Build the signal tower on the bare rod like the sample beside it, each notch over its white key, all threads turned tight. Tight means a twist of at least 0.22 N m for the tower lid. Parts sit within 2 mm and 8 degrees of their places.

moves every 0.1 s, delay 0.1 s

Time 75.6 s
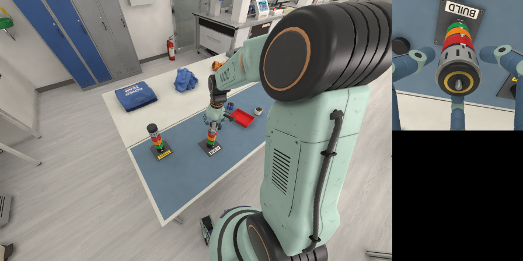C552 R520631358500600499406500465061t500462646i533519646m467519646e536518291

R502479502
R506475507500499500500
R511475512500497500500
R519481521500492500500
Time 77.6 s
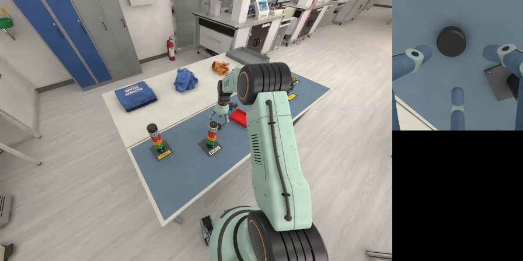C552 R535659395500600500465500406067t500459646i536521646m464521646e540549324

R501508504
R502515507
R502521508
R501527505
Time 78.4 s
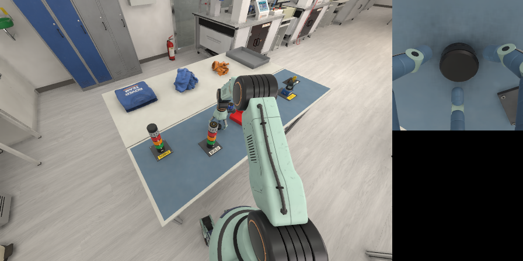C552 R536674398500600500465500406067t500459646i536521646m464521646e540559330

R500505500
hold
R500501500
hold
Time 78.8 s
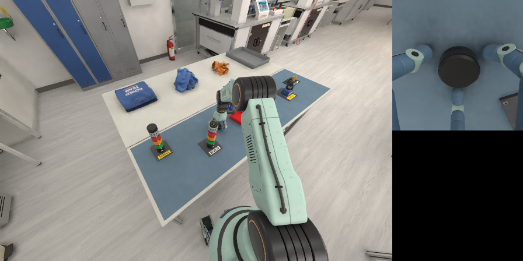C552 R536677398500600500465500406067t500459646i536521646m464521646e540561330

hold
Rt500505500i495497500m505497500
Rt500511500i490494500m510494500
Rt500511500i490494500
Rt500511500i490494500m510494500
Rt500501500i498499500m501499500
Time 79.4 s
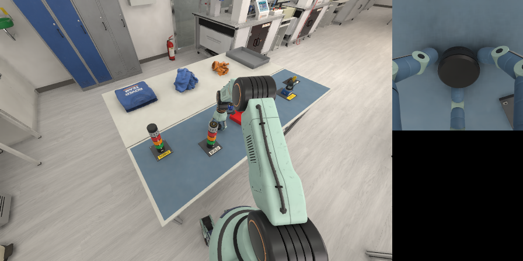C552 R536677398500600500465500406050t500467646i529516646m471517646e540561330

Rt500504498i493496497m507496497
Rt500509496i487493494m513493494
Rt500512496i484491493m516491494
Ri485492494
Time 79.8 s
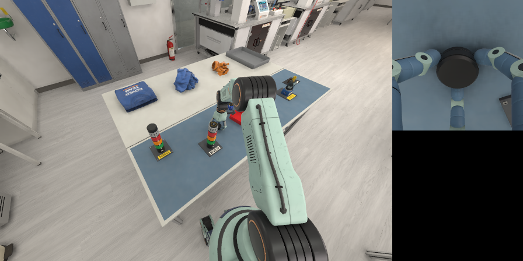C552 R536677398500600500465500406045t500469646i527515646m473515646e540561330

Rm514492495
hold
hold
R500494500
R500486500
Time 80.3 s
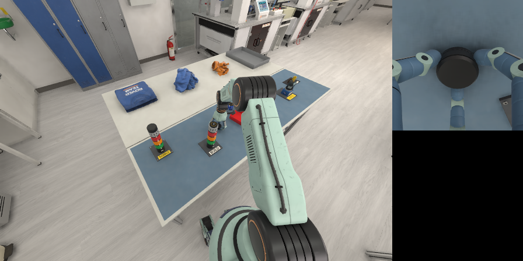C552 R536676398500600500465500406045t500470646i526515646m473515646e540561330

R499472497
R497459494500498500500
R495450489500496500500
R494445486499494500500
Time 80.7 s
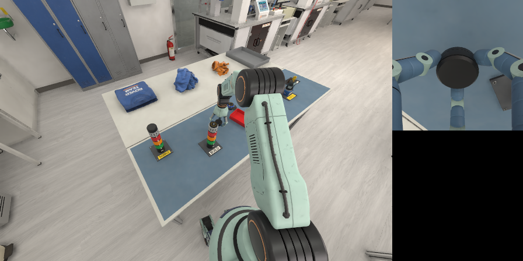C552 R535662396500600501467501406045t500470646i526515646m473515646e540553326

R494445483499493500500
R493445482499492500500
R492445481499492500500
R492446479499491500500
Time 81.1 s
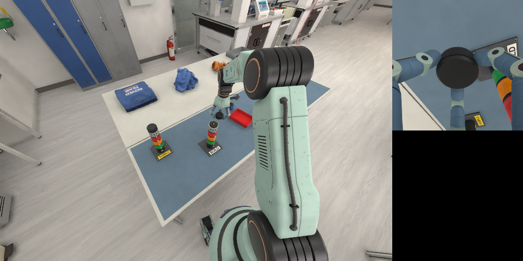C552 R533638388500600500477500403045t500470646i526515646m473515646e540537315

R491448477499491500500
R490450475499492500500
R488456470499492500500
R485462465499493500500
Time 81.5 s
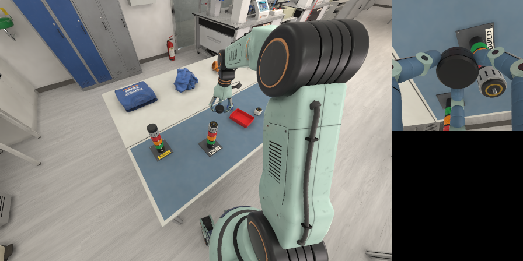C552 R528616377500600500490500401045t500470646i526515646m473515646e539524300

R484471463499494500500
R484479465500495500500
R488487472500496500500
R492492481499498500500
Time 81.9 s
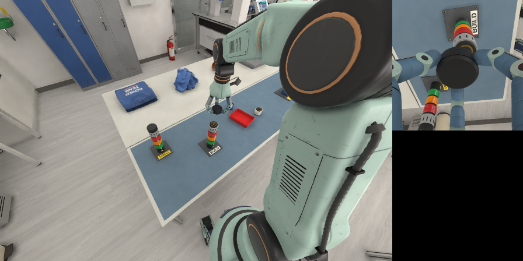C552 R522604362500600501498501400045t500470646i526515646m473515646e539514284

R495496490
hold
hold
hold
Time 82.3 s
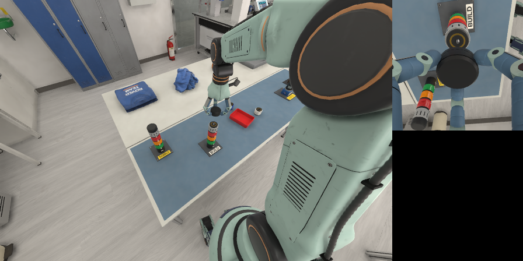C552 R520603358500600500500500400045t500470646i526515646m473515646e539512279

R501505500
R500511500500499500500
R500518501
R500525500500498500500
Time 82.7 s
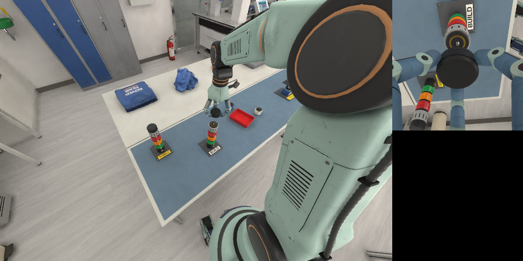C552 R520606358500600500500500400045t500470646i526515646m473515646e539512280

R500529500
R500528500500499500500
R500523500
R500516500
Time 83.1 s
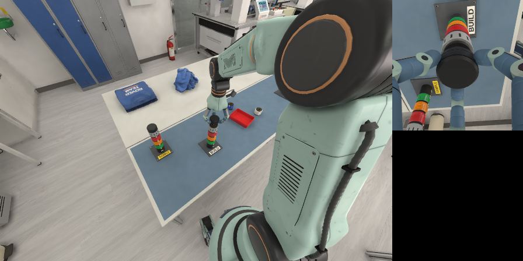C552 R520618358500600500502500400045t500470646i526515646m473515646e538515285

R500511499
R500509499
R500506500
R500503501
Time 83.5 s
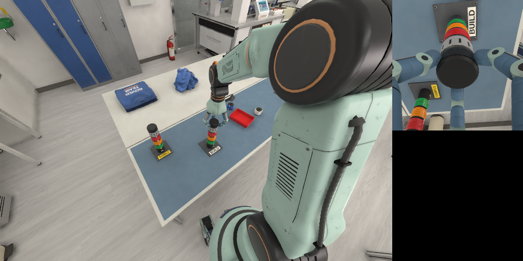C552 R520623358500600500502500400045t500470646i526515646m473515646e537516287

R500501500
hold
hold
R499501500500515500500
R499501500500533500500
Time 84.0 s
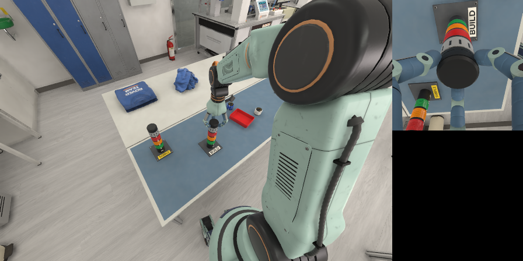C552 R520624358500600500502500400044t500470646i526515646m474515646e537516287

R500501500500547500500
R500501500500555500500
R500501500500558500500
R500501500500558500500
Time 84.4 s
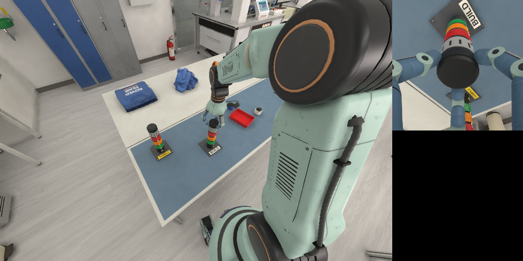C552 R520624358500600500441500419044t500470646i527514646m474516646e537516287

R499501500500559499500
R499501500500559499500
R499501500500559500500
R499501500500559500500
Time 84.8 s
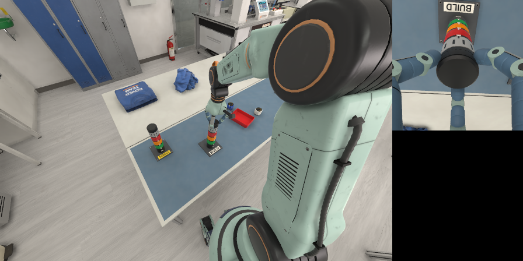C552 R520624358500600500400500494044t500470646i527514646m474515646e537516287

R499501500500558500500
R499501500500559500500
R499501500500558500500
R499501500500558500500
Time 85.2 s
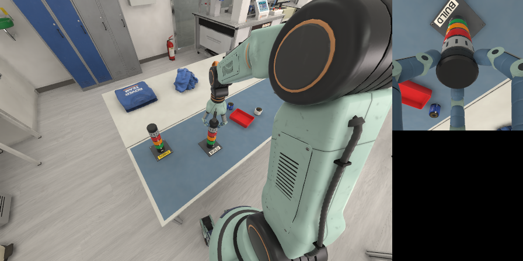C552 R520624358500600500433500574044t500470646i526514646m474515646e537516287

R499501500500559500500
R499501500500560500500
R499501500500559500500
R499501500500559500500
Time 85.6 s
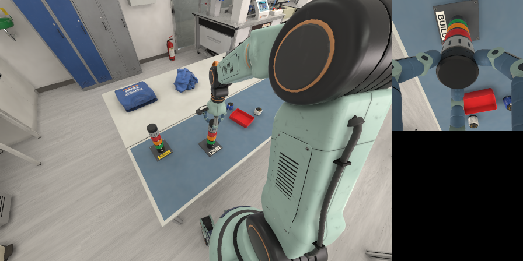C552 R520624358500600500514500599044t500470646i526515646m473515646e537516287

R499501500500559499500
R499501500500559499500
R499501500500559500500
R499501500500559500500i486492495m514490494
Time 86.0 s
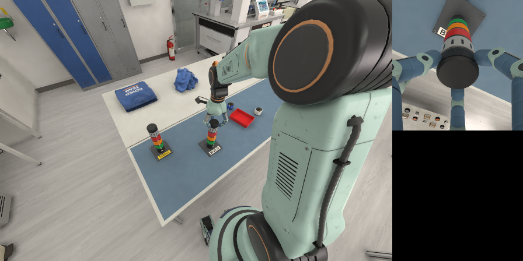C552 R520624358500600500586500551044t500470646i526515646m473516646e537516287

R499501500500559499500
R499501500500558499500
R500501500500558500500
R500501500500557500500
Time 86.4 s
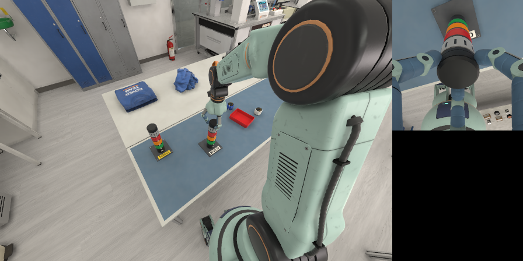C552 R520624358500600500594500466044t500471646i526515646m474516646e537516287

R499501500500548499500
R499501500500536499500
R499501500500519500500
R500501500500506500500
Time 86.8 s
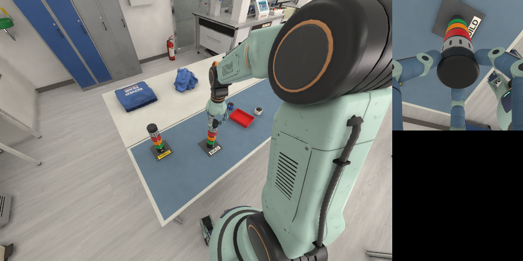C552 R520624358500600500548500412044t500470646i527515646m474515646e537516287

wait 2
R499502500t500508497i488494496m510493496
Rt500503499i496498499m504497499
Rt500499500i501500500m499500500
R499502501499497500500t500497500i503502500m497502500
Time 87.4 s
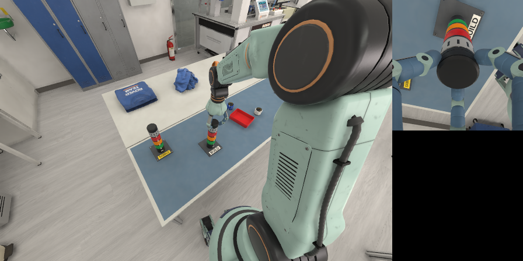C552 R520624358500600500543500410045t500470646i527515646m474516646e537516287

R499502500499483500500t500497500
R500501500500468500500
R500500500500454501500m499500500
R500500500500446501500t500499500
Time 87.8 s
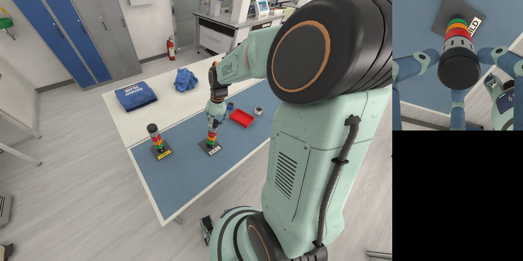C552 R520625358500600500564500423052t500467646i530517646m471517646e537516288

R500500500500443500500i501501500m499500500
R500500500500442500500t500498501m499501501
R500500500500442501500
R500500500499442501500
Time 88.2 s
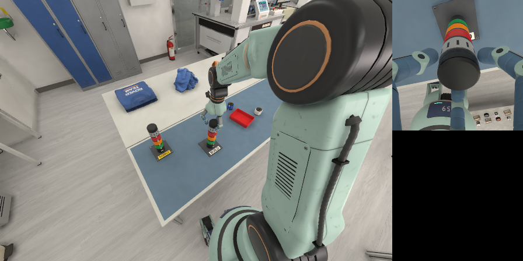C552 R520625358500600500600500497053t500466646i530517646m470517646e537516288

R500500500499440500500
R500500500500441500500
R500500499500441501500
R500500499500441501500
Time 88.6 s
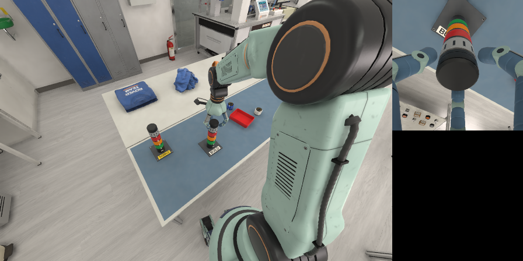C552 R520625358500600500566500575055t500464647i531518646m470518647e537516287

R500500500500441501500
R500500500499441500500
R500500500499440500500
R500500500500442501500
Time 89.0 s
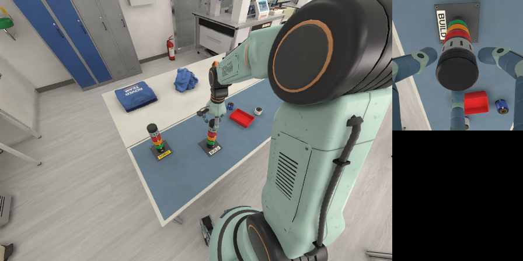C552 R520625358500600500482500598055t500464647i531518646m470518647e537516287

R501500500500442501500
R501500500500441500500
R500500500500441500500
R500500500500441500500
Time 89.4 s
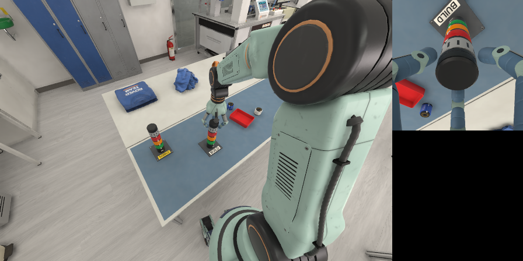C552 R520625358500600500413500549055t500464647i531518646m470518647e537516287

R500500501500441500500
R500500501500442501500
R500500500499442501500
R500500500500441500500
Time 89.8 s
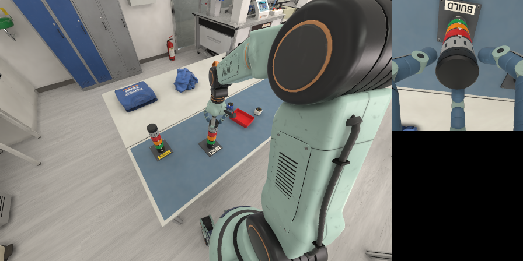C552 R520625358500600500407500463055t500464647i531518646m470518647e537516287

R500500500500441500500
R500500500500444500500
R500500500500452500500
R500500500500465501500
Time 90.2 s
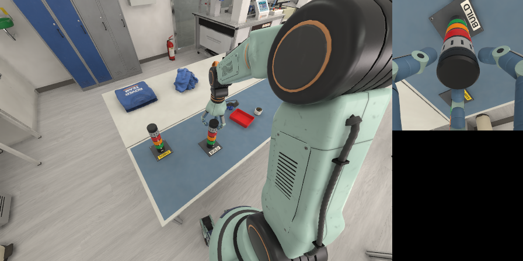C552 R520624358500600500469500405055t500464647i531518646m470518647e537516288

R500500500500481501500
R500500500500493500500
hold
hold
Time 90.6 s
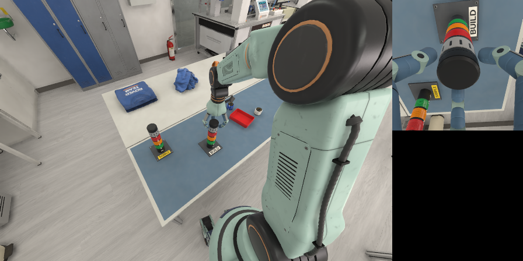C552 R520624358500600500503500400055t500464647i531518646m470518647e537516288

R501500500t500511500i491495501m509494500
R501500500500501500500t500504499i496498499m504497499
Rt500504500i497498500m503498500
Rt500504499i496498499m505497499
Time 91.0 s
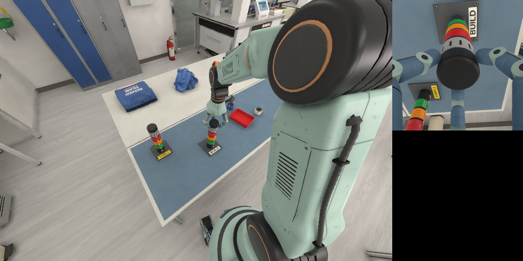C552 R520624358500600500502500400047t500469647i527516647m473516647e537516287

Rt500510497i489494496m511493496
R500499500500503500500t500514495i483490494m517490493
R500499500500516499500t500514495i483490493m518489492
R500499500500531499500
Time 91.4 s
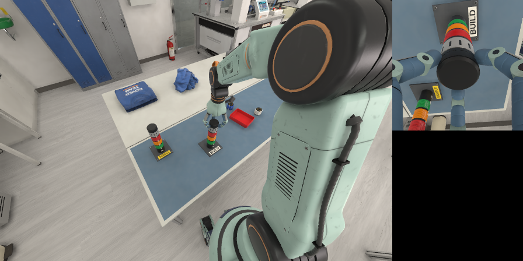C552 R520625358500600500497500400045t500470646i527515646m474516647e537516287

R500499499500545500500
R501499499500555500500i483491493
R501499499500558499500i483492493m516489493
R500499499500559499500
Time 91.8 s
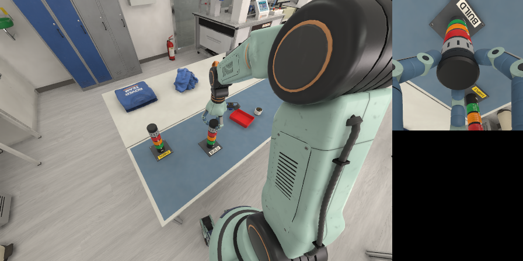C552 R520625358500600500433500426044t500470646i527515646m474516646e537516287

R500499499501560500500
R500499499501560500500
R500499500500559499500
R500499500500559499500
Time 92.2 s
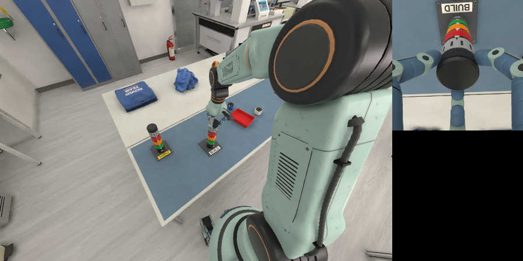C552 R520625358500600500400500506044t500470646i526515646m474515647e537516287

R500499499500559500500
R499499499500559500500
R499499500500560500500
R499499500501559500500
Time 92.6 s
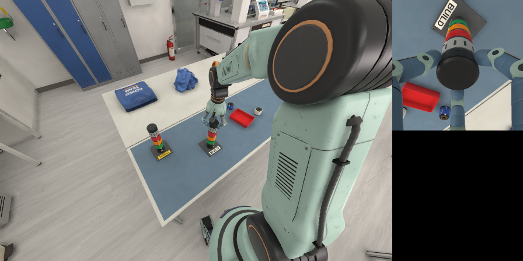C552 R520625358500600500441500581044t500470646i526515646m473515647e537516287

R500499500501560499500
R500499500500559499500
R499499500500559500500
R500499500501559500500
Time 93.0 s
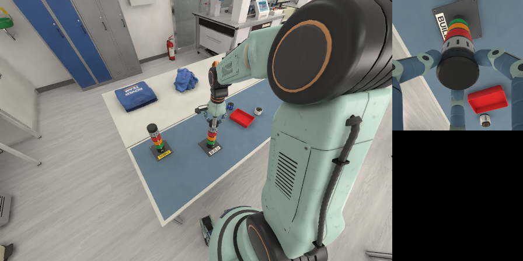C552 R520625358500600500526500597044t500470646i526515646m473515647e537516287

R500499500501559499500
R500500500500559499500
R500500500500559500500
R500499500501559500500
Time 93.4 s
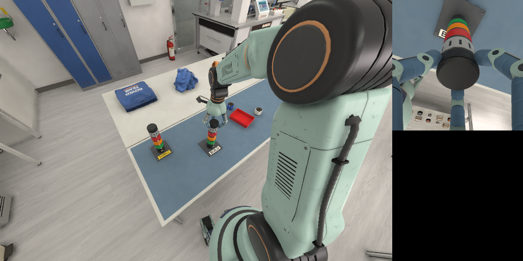C552 R520625358500600499592500540044t500470646i526515646m473515647e537516288

R500499500501559499500
R500499500500559499500
R500499500500559499500
R500499500500557499500
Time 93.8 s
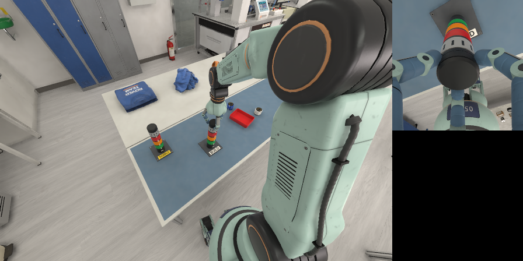C552 R520625358500600500589500455044t500470646i526515646m473515647e537516288

R500499500501548500500
R500499500501536500500
R500499500500520499500
hold
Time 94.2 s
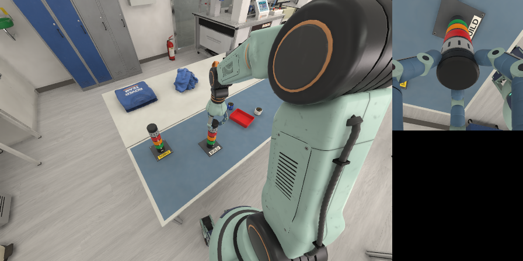C552 R520625358500600500544500410044t500470646i526515646m474515647e537516287

R500499500500501500500
hold
Rt500510497i488493496m513492495
Rt500504499i496498499m505497499
Rt500499500i501501500m499501500
Rt500497500i503502500m497502500
R500500500500497500500t500496500i503502500m496502500
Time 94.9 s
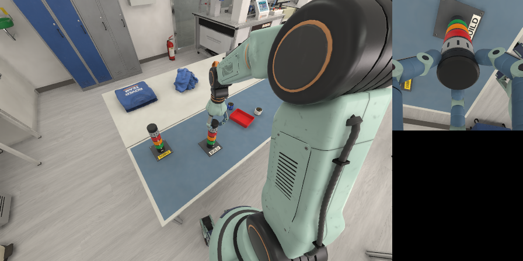C552 R520625358500600500542500409046t500470647i527516647m473516647e537516287

R500500500500484500500
R500500499499468500500t500497500
R500500499499454500500
R500500500500446501500i501500500
